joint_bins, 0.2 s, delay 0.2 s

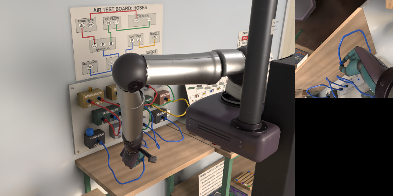R joints -68 88 -34 101 34 0 -64, 439 88 923, 35 -84 -42, 28 52 -80, 3, tips 16 35 124, 16 59 126, 7 45 63, -10 43 56, -22 42 51. Torso joints 965. Base. Camera -405 790 1604, 71 -61 -35, -66 -75 0

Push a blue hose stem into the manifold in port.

122 139 119 116 116 144 121 1 128 128 128 128 128 128 128 128 128 128 128 128 128 128 128 128 128 128 128
